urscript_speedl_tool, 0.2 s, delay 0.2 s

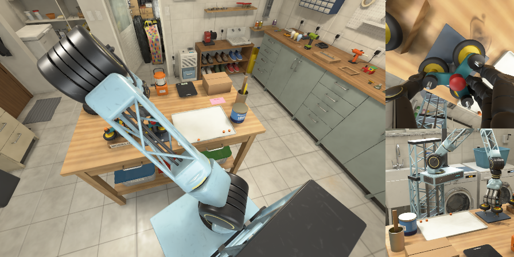R -269 725 652, 4 100 2, 69 -4 73, 80, tips 0 -63 175, 30 58 178, 0 39 179, -30 56 178. Camera 1713, 0 76 65, 100 0 0

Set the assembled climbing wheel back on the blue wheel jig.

speedl(in_tool([0.003, 0.005, 0.034, 0.02, -0.01, 0.04]), a=5)
rq_move(147)
set_thumb([0.000, 0.000, 0.000])
set_index([0.000, 0.000, 0.000])
set_middle([0.000, 0.000, 0.000])
set_ring([0.000, 0.000, 0.000])
